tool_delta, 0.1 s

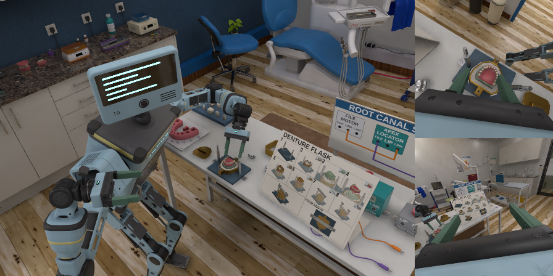R -278 695 704, 99 7 12, 13 -13 -98, 110. L 25 1028 1208, -28 77 -57, -90 0 44, 60. Base. Camera 1969, -6 61 79, 100 9 0

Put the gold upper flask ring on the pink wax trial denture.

R500500500 L492485492512499486500 B500500500
